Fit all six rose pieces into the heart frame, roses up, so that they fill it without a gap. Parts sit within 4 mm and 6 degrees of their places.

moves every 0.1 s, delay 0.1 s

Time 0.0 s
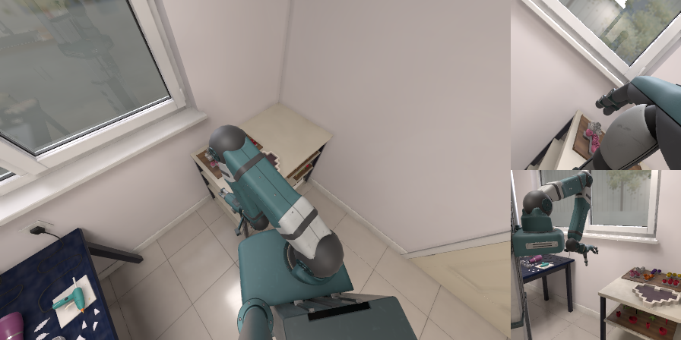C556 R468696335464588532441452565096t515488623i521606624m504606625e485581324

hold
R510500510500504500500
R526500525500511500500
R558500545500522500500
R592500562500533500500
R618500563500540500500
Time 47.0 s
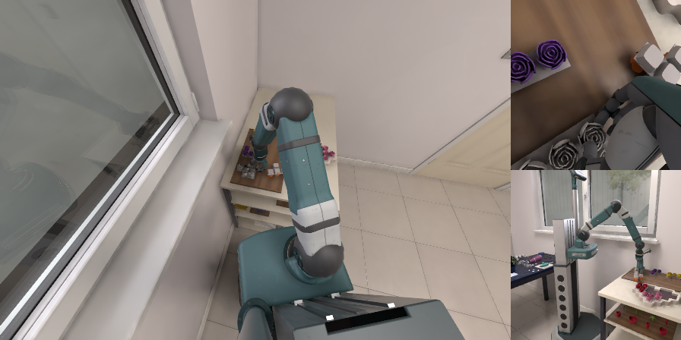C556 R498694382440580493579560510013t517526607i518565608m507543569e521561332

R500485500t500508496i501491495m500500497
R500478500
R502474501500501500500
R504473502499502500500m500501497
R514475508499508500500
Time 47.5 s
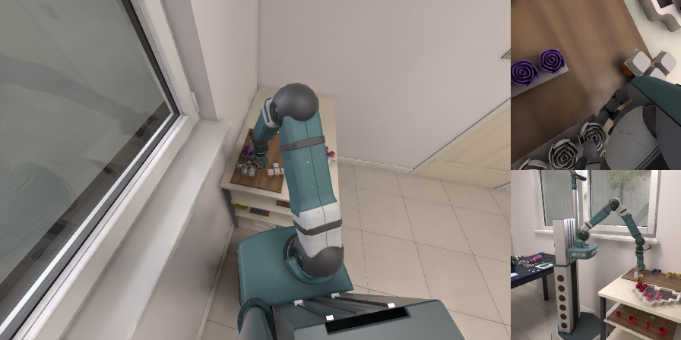C556 R499685383440580494579560509013t518526607i518565608m507543566e523555326

R526479517500516500500
R544487527500526500500
R557494535500534500500
R566499538500539500500
R570500539500541500500
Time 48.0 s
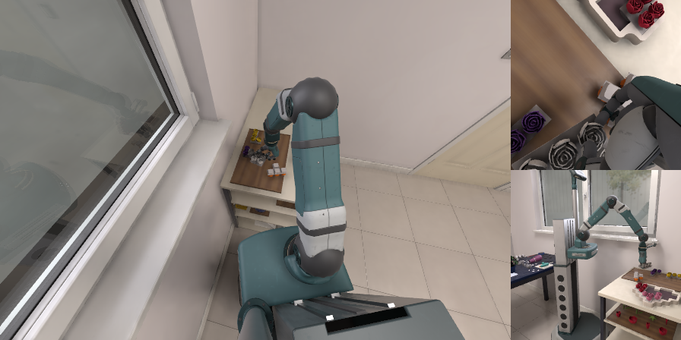C556 R515677393441580514578560482013t518526607i518565608m507544563e531554327

R572502538500541500500
R572503537500541500500
R572504536500542500500
R572505534501542500500
R566505530501538500500
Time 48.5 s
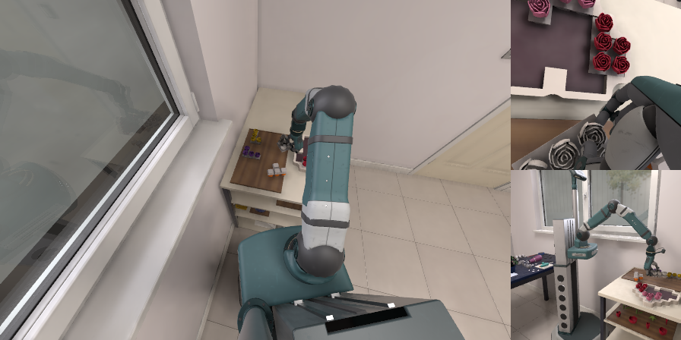C556 R556678415469580551541560431013t518526607i518565608m507544563e550567338

R558505525501533500500
R541504518501523500500
R523503510501514500500
R510501504
R503500501500502500500
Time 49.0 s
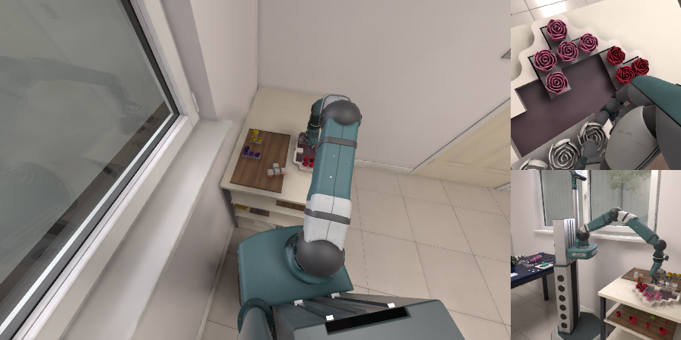C556 R579680425493580560509560421013t518526607i518565608m507544563e558576342

hold
hold
R499503502502500499500
R499506502503500499500
R500511502
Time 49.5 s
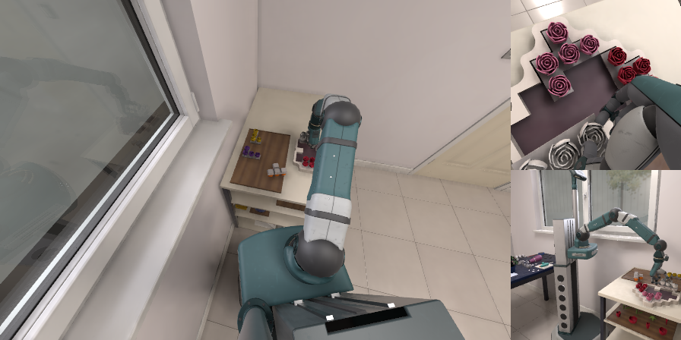C556 R579681426494579561508561421013t518526607i518565608m507544563e558577342

R500513501501500500500
R500515501
R500514500
R500513499
R500511500
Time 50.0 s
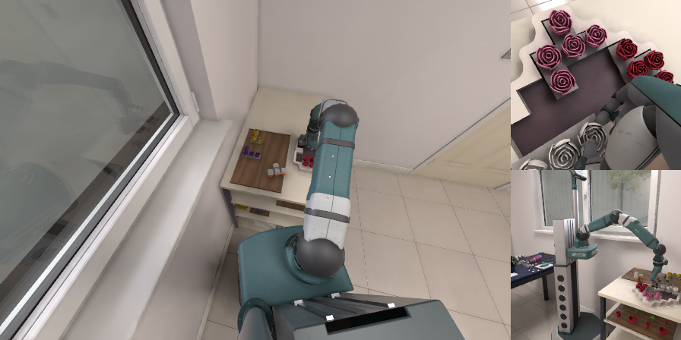C556 R579687426494578562508562422013t518526607i518565608m507544563e558580344

R500510500
R500508500
R500506500
R500504500
R500503500
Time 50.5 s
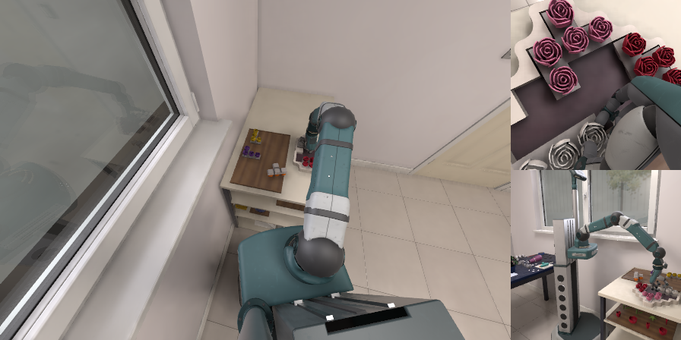C556 R579692426494578562508562422013t518526607i518565608m507544563e558583345

R500502500
hold
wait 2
Rt500504498i501495498
Rt501500500i500499500
Rt500498500i500502500
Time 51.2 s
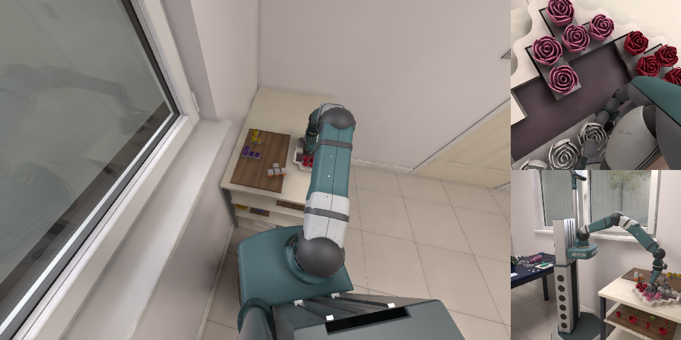C556 R579693426494578562508562422013t518526607i518565608m507544563e559583345

Rt499495501i499505500
Rt499493501i499508500m500499503
Rt499496500m500500506
Rt499498499m500500506
Rm500500506
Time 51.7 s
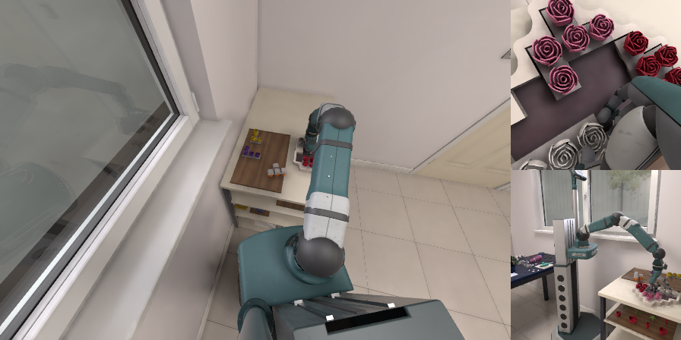C556 R579693426494578562508562422023t517520607i517573608m507544568e559583345

R500499500t500500499m499500505
Rm499500504
R500498499
R500496499
R500491499
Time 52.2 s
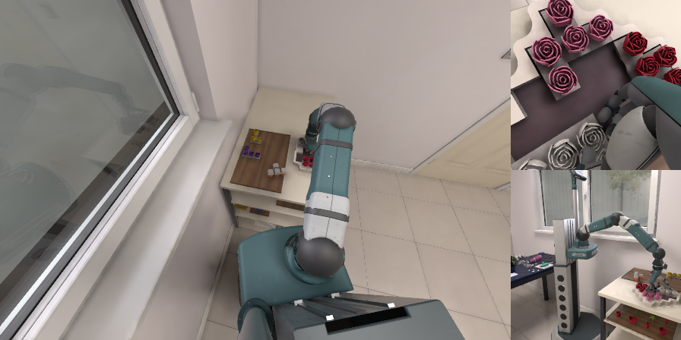C556 R579692426494578562508562422023t517520607i517573608m506544574e558583345

R500485500
R499478500
R496470499500498500500
R485470497500493500500m500500501
R467477494499484500500
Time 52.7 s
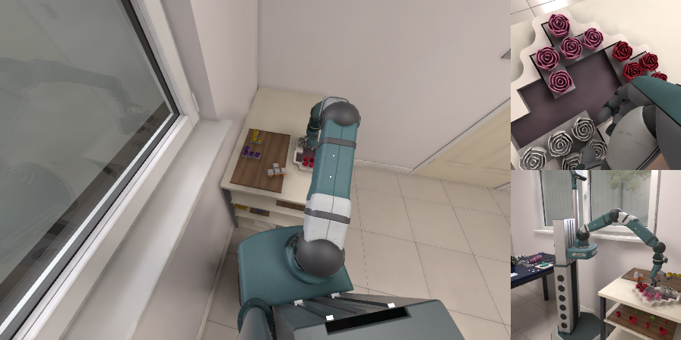C556 R577680425492578562512563423023t517520607i517573608m506544574e556575341

R448488491499475500500
R434495488499468500500
R427500485499465500500
R424503483499463500500
R424504482499463500500
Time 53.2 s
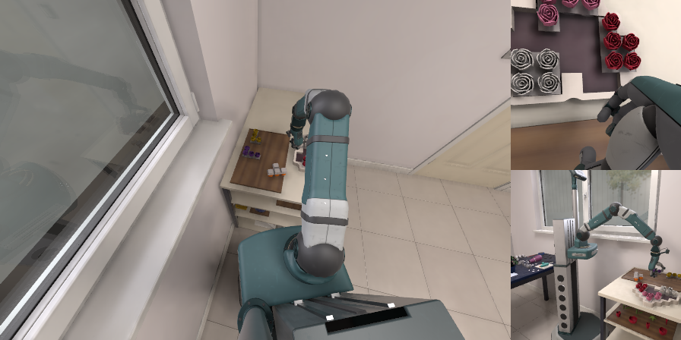C556 R543678419462579548550561439023t517520607i517573608m506544575e542566338

R424505481499462500500
R428506481499464500500
R435505482499467500500
R449504485499474500500
R468503490500484500500
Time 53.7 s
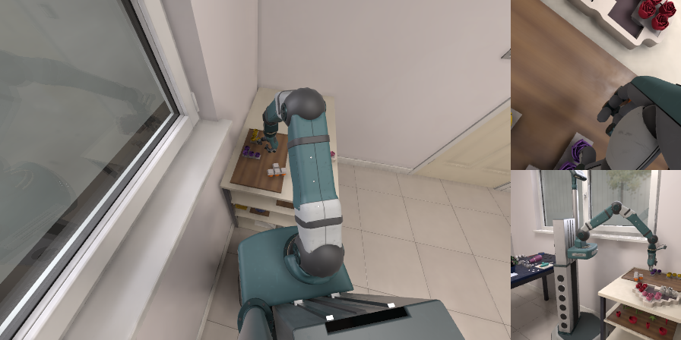C556 R508680408442580517577560477023t517520607i517573608m506544575e527564336

R485502495500492500500
hold
hold
hold
hold
R501506501
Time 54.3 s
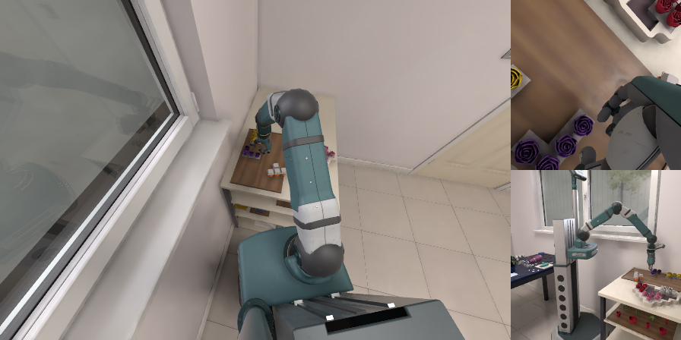C556 R504681407441580513578560483023t517520607i517573608m506544575e525564335

R501513501500501500500
R500518501
R500519501
R500518500
R501517500
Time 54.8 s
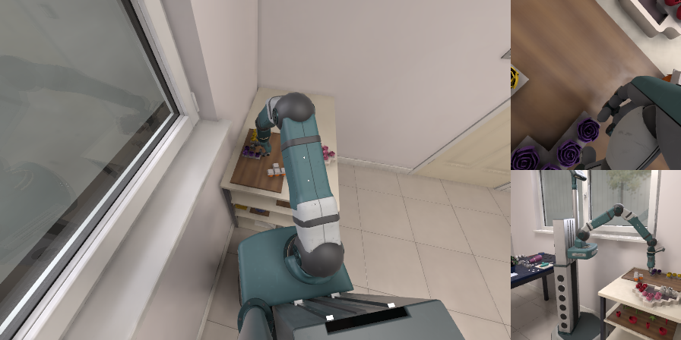C556 R504688407441580513578560482023t517520607i517573608m506544575e525568338

R501513500
R500510500t500505500i500495500
R499506500
R499504500i500495500
R500502500t501503500i501495500
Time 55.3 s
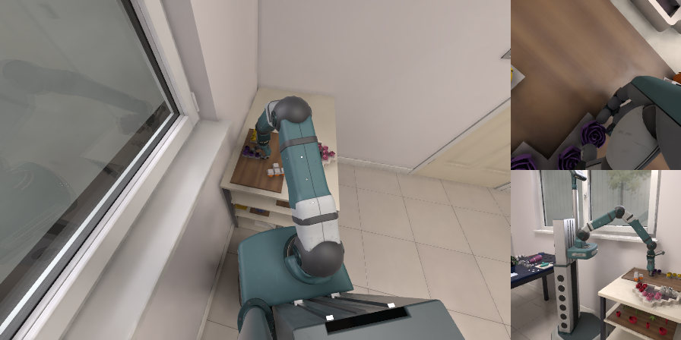C556 R504694407441580514578560482017t517524607i517569608m506544575e524572340

R500502500i501495500
Ri501495500
R500501500t500499500i501495500
R500501500t499502499i500497498m500500499
Rt500506497i501495496m500500497
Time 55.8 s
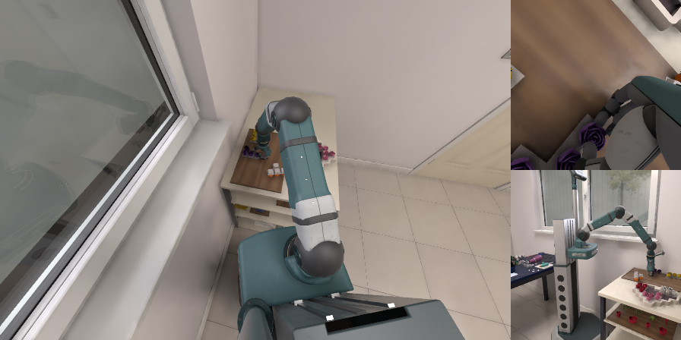C556 R504694407441580514578560482014t517525607i518564609m506544574e524573341

Rt500510496i501492495
Rm500500497
Rt500508497m501500497
Rm501500497
Rm500500497
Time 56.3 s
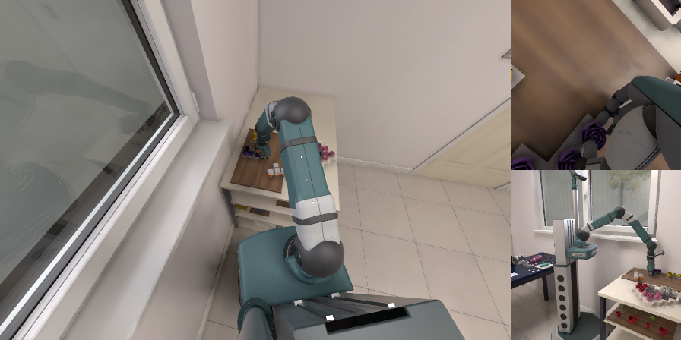C556 R504694408441580514578560482013t517526607i517565608m507544569e524572341

R500497500
R500491499m500500497
R500482500
R500476500m500500497
R500473500
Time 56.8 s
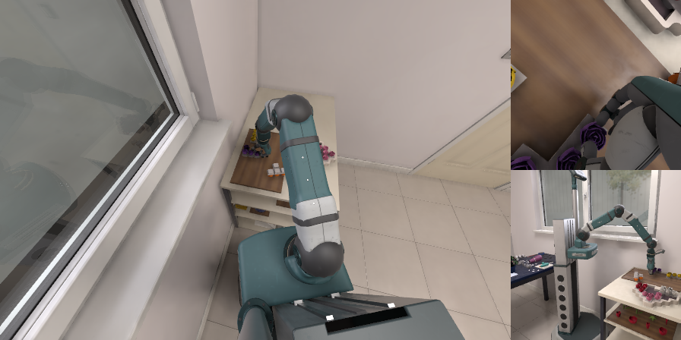C556 R504688408441580514578560482013t517526607i517565608m506544565e525569338

R501473500500498500500m500501498
R504476500500492500500
R508481501500485500500
R514489501500475500500
R519495501500465500500
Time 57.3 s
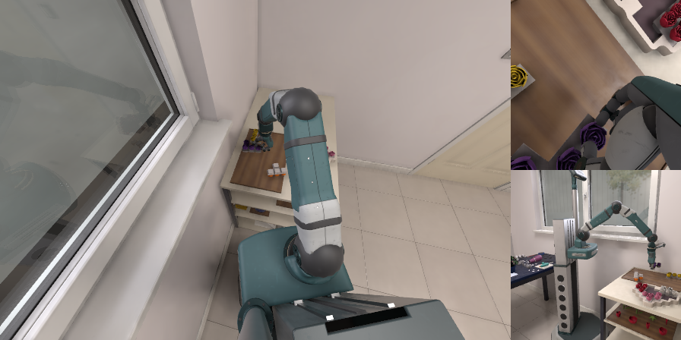C556 R506678407440580505580560494014t517526607i517565608m506545564e527563335

R525499501500457500500
R529500500500452500500
R533500500500449500500
R536500500500448500500
R538500500500447500500
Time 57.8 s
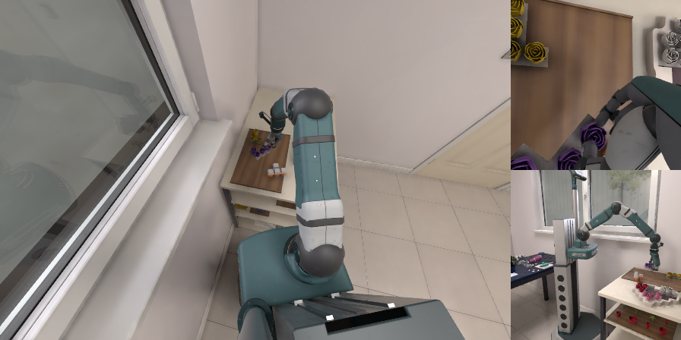C556 R523677406459580456555560558014t517526607i517565608m506545564e535565337

R540501501500447500500
R542500503500448500500
R544500504500448500500
R545500506500448500500
R546500508500447500500
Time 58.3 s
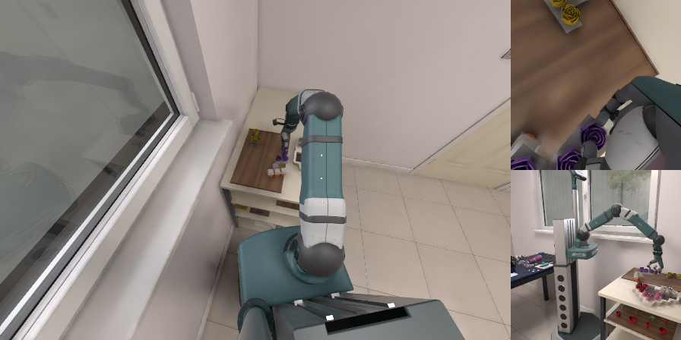C556 R547677406510580441487560579014t517526607i517565608m506545564e544570341

R546502510500447500500
R546503512500448500500
R544504514500451500500
R540504514500455500500
R531504513500464500500
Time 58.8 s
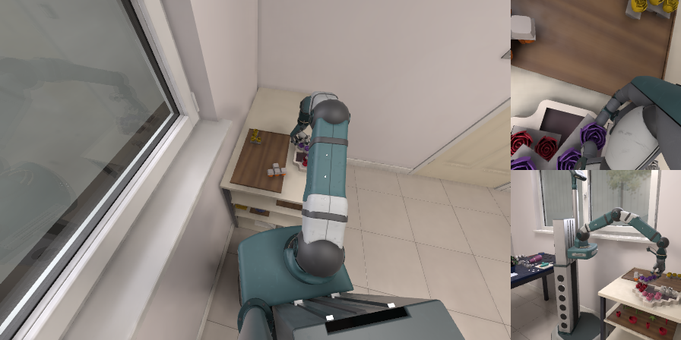C556 R571679414552580470431560540014t517526607i517565608m506545564e552578344

R523504510500473500500
R513503506500483500500
R507502503500491500500
hold
hold
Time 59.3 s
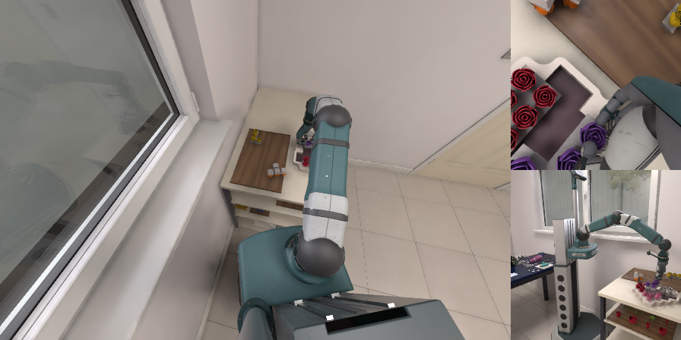C556 R578680417558580486422560519014t517526607i517565608m506545564e555581345

hold
R501503500499500500500
R502506500498501500500
R502511500
R501513500
R500515500
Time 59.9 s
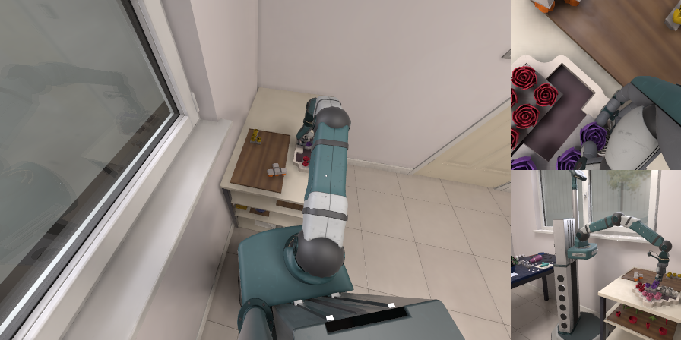C556 R579683417558580483422560519014t517526607i517565608m506545564e555585346

R500514500500500500500
R500513500
R500512499
R500510500t500508495i501491497m500500499
R500508500
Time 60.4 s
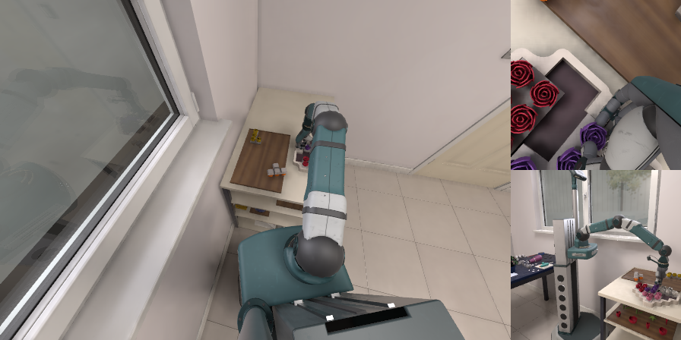C556 R579690417558580483422560519014t517526607i517565608m506545564e556589348

R500506500
R500504500
R500504500
R500504500
hold
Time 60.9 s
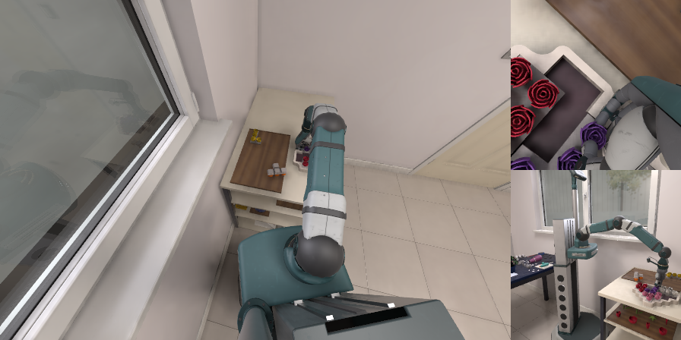C555 R579692417558580484422560519013t517527607i517566609m506545563e556590349

hold
R500501501
hold
hold
hold
R500500500
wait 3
R500500500
Ri502490495
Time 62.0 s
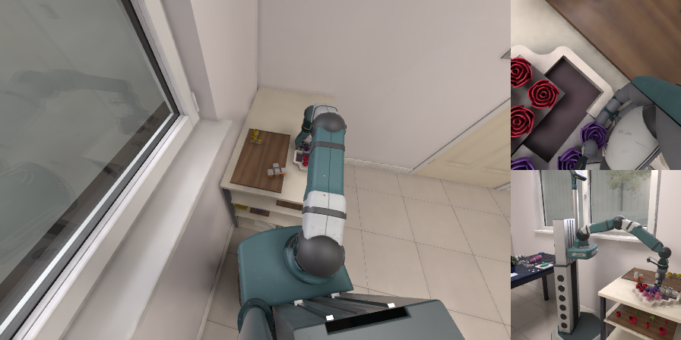C556 R578692417558580484422560518013t517527606i517566609m506545563e556590348

hold
hold
Rt500506497i502492496
R500502500t500502499i501497499
R501503500t500499500i500501500
Rt500497500i499503500
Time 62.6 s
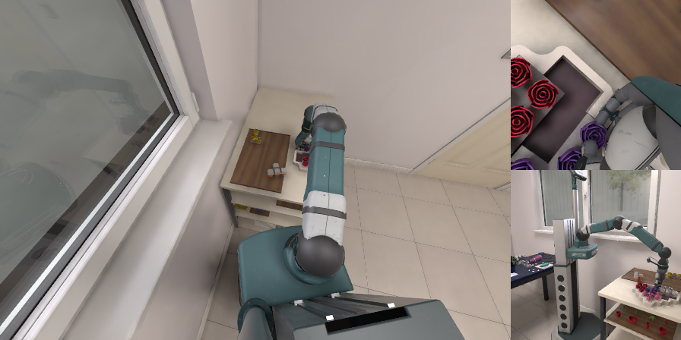C556 R578692417558580484422560519013t518527607i518566609m506545563e556590348

Rt499495500i498506500
Rt499494500i498510500m500499505
Rt499496500i498511500m500499506
Ri499511500m500500507
Ri499509501m500500506
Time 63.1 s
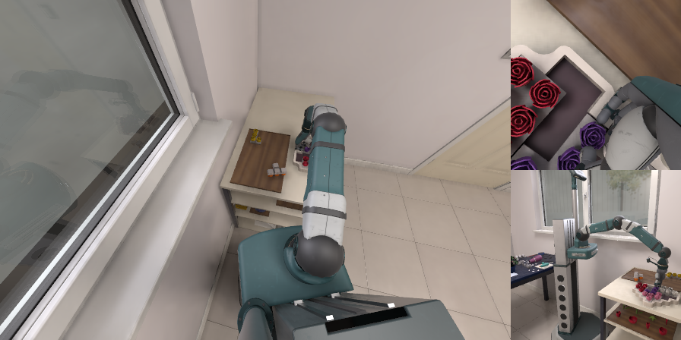C555 R579692417558580484422560518022t516520607i517571607m506544568e556590348

Ri498508501m500500505
R499501501
R498500501m500500502
R498498502i498507502
R499491502
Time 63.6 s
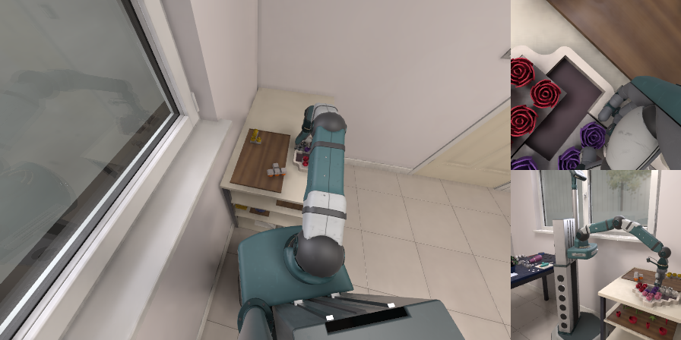C556 R578692417558580484422560518024t516520607i517575607m506544574e556589348

R499483502
R498474501500499500500i500499500
R495469501500497500500i501495499
R485473503500490500500i501494499
R472481507500482500500
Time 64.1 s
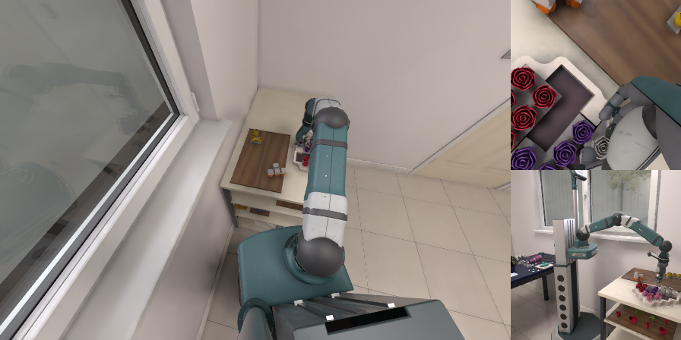C556 R576679418559580488421560514024t516520607i516575608m506544574e554582346

R456491512500472500500
R443497515501465500500
R435500517501461500500
R432500518501459500500
R431502519501459500500
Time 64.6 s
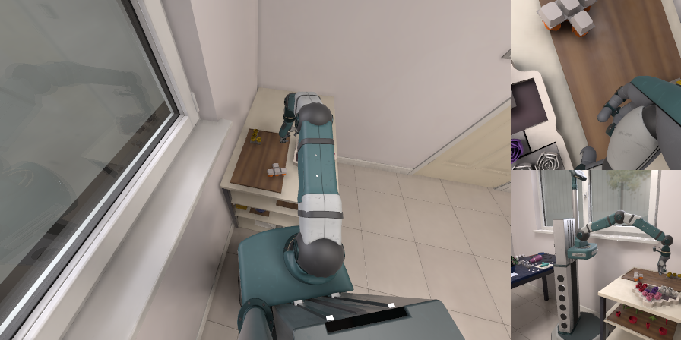C556 R547677427555580524427560467023t516520607i517574607m506544574e539581347

R429504519501458500500
R427505519501459500500
R427506518501459500500
R433506515502463500500
R442506512502469500500
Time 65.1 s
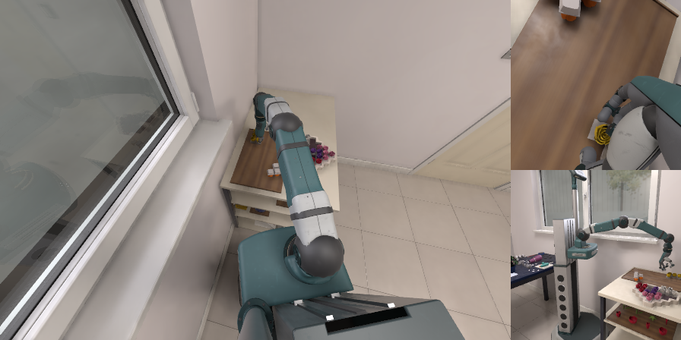C556 R510679438525579555467561428023t516520607i517574607m506544574e522593349

R460504508501479500500
R478503505501488500500
R492501503501495500500
hold
hold
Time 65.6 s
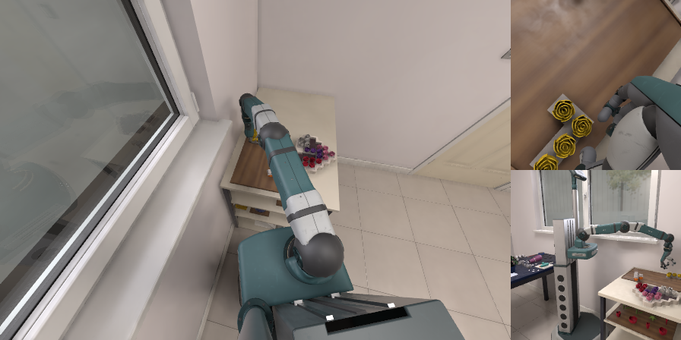C556 R497681440512579560483562423023t516520607i517574607m506544574e516600349

hold
hold
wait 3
R501506500499500500500
R502513500499501500500
R502518501499501500500
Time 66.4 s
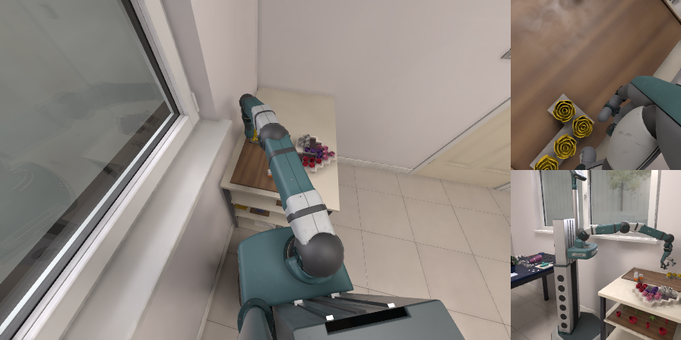C556 R498683440513579560482561423023t516520607i517574607m506544574e516602349

R501519501499501500500
R500518500
R500517500
R500513500500500500500
R500510500t500503500i500495500
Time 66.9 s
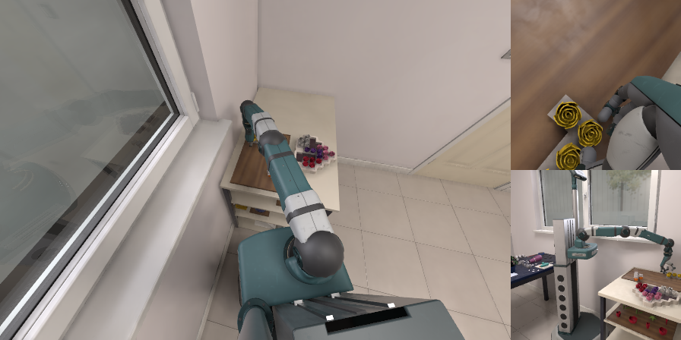C556 R498692441514580559482560422023t516520607i517574607m506544574e516610350

R500507501
Ri501495500
R501502500t501503500i501495500
R501502500t501503500i501495500
R500502500t501503500i501495500
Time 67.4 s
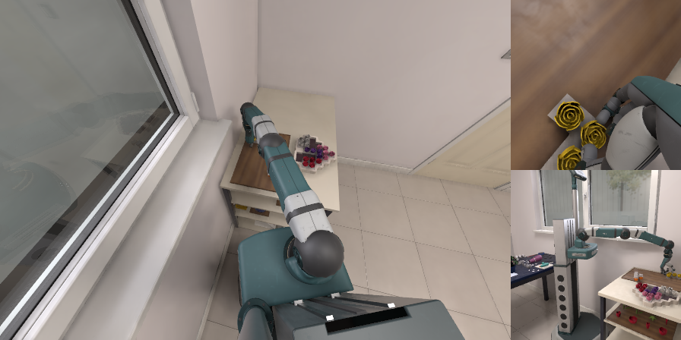C556 R498694441514580559482560422015t517525607i518566608m506544574e516613350

Rt500503500i500495500
R500501500t500500499i500499499
Rt500504498i500496498m500500498
Rt500508497i501493496m500500497
Rt501509497i502492496m500500497
R500501500i502491496m500500497
